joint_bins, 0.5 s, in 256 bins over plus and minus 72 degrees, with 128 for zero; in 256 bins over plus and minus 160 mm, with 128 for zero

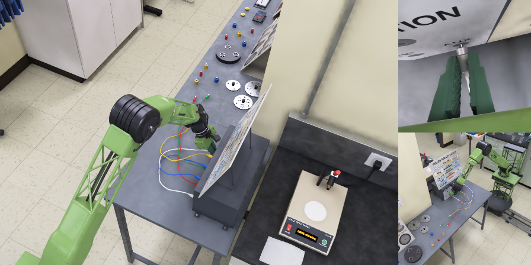R joints 10 45 93 -44 46 112, 905 -275 46, -1 -50 -86, -100 1 0, 12. Torso joints 575. Base. Camera -78 -550 1509, 57 21 -79, 41 -91 5

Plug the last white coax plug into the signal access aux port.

129 128 128 128 128 127 1 128 128 128 128
